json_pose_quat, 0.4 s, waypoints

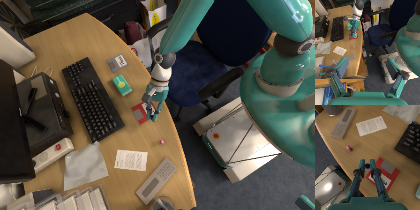R 580 -261 66, 50 39 -77, 62 -79 0, 13. L 483 92 288, -10 -81 -58, -97 21 -13, 96. Camera 619 -66 642, -13 -36 -92, -87 49 -7
{"right": {"position": [0.580, -0.261, 0.066], "rotation": [0.111, -0.889, -0.307, -0.321], "gripper": 0.013}, "left": {"position": [0.483, 0.092, 0.288], "rotation": [0.320, 0.532, -0.711, 0.331], "gripper": 0.096}}

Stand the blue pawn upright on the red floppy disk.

{"right": {"position": [0.589, -0.318, 0.051], "rotation": [0.097, -0.903, -0.263, -0.326], "gripper": 0.000}}
